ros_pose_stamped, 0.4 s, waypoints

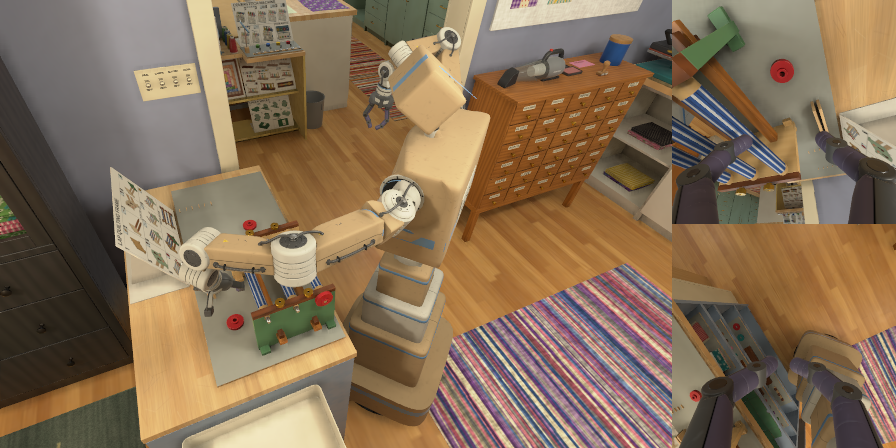R 322 -351 317, 17 0 -99, -95 -28 -16, 12, tips 0 -15 146, 0 14 146. L 420 517 214, 22 -42 -88, 88 48 -1, 66, tips 0 41 146, 0 -42 146. Base. Camera -132 1006 1116, 29 -66 -69, -90 -43 3
right_pose: {position: {x: 0.3225, y: -0.3512, z: 0.3165}, orientation: {x: -0.798, y: 0.596, z: -0.069, w: 0.049}}
right_gripper: {position: 0.0118}
right_thumb: {thumb_x: 0.0000, thumb_y: -0.0145, thumb_z: 0.1463}
right_index: {index_x: 0.0000, index_y: 0.0139, index_z: 0.1464}
left_pose: {position: {x: 0.4200, y: 0.5170, z: 0.2143}, orientation: {x: 0.495, y: 0.834, z: -0.127, w: 0.207}}
left_gripper: {position: 0.0663}
left_thumb: {thumb_x: 0.0000, thumb_y: 0.0414, thumb_z: 0.1463}
left_index: {index_x: 0.0000, index_y: -0.0415, index_z: 0.1463}
base: {forward: 0.0000, left: 0.0000, turn_left: 0.000}

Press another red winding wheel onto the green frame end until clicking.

right_pose: {position: {x: 0.3232, y: -0.3513, z: 0.3157}, orientation: {x: -0.798, y: 0.596, z: -0.068, w: 0.048}}
right_gripper: {position: 0.0121}
right_thumb: {thumb_x: 0.0000, thumb_y: -0.0147, thumb_z: 0.1469}
right_index: {index_x: 0.0000, index_y: 0.0144, index_z: 0.1463}
left_pose: {position: {x: 0.4162, y: 0.5195, z: 0.0624}, orientation: {x: 0.495, y: 0.834, z: -0.127, w: 0.208}}
left_gripper: {position: 0.0662}
left_index: {index_x: 0.0000, index_y: -0.0412, index_z: 0.1463}
